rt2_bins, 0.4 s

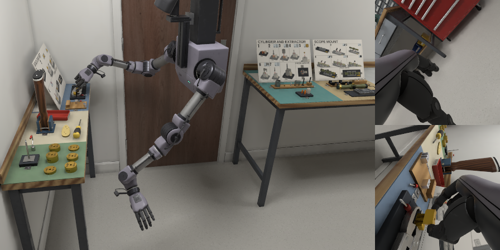R 599 -471 844, 69 -13 -71, 31 94 13, 13, tips 14 27 124, 22 65 125, 5 45 63, -12 43 55, -28 40 51. L 449 370 450, -22 27 -94, -7 -96 -26, 96, tips 15 12 123, 26 -105 124, 5 -106 125, -16 -106 122, -40 -102 103. Base. Camera 801 1539 1655, -39 -79 -47, -91 41 6

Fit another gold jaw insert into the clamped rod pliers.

0 128 128 123 128 128 128 255 128 128 128 128 128 128 128 128 128 128 128 128 128 128 128 128 128 128 128 128 128 0 128 128 128 128 128 128 128 128 128 128 128 128 128 128 128 128 128 128
